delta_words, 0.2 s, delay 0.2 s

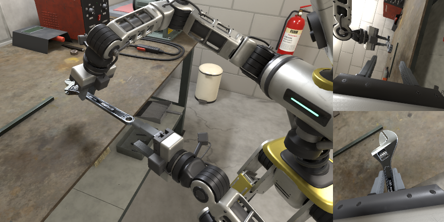R -211 378 590, -38 88 29, 61 0 80, 22. L -43 387 428, -74 2 67, 5 100 2, 60. Camera 502, 4 59 81, 100 -7 0

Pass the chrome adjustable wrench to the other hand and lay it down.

R up 3 near 9 cw 4 close 22 L left 3 down 3 away 5 tipnear 1 ccw 1 tipleft 3
